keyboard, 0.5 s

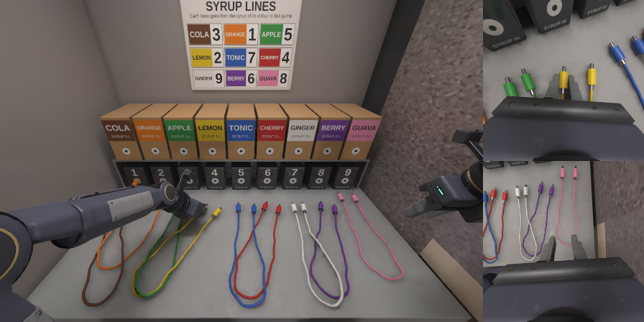R 386 295 279, 0 91 42, 100 0 0, 30. L -148 497 487, 31 77 56, 87 0 -49, 17. Base. Head 0 31. Camera 514, 0 52 86, 100 0 0

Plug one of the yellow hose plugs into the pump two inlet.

L> a1 r13 x17
